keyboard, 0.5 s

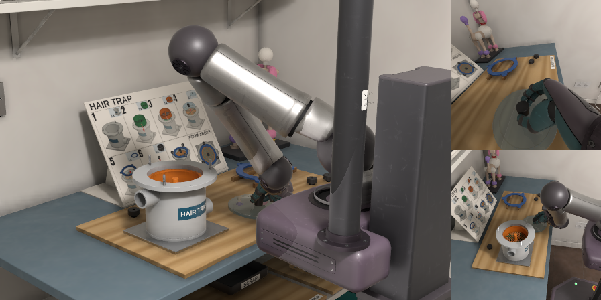R 89 625 1628, -48 70 53, 74 0 67, 22, tips 14 27 124, 24 67 125, 7 63 126, -9 40 60, -21 39 55. Base. Camera 685, 0 29 96, 100 0 0

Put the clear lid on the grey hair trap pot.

> a15 r103 s8 q1 x15 thumb 1 2 -1 index -1 -2 0 middle -1 -2 -1 ring -1 1 -2 little -1 1 -3
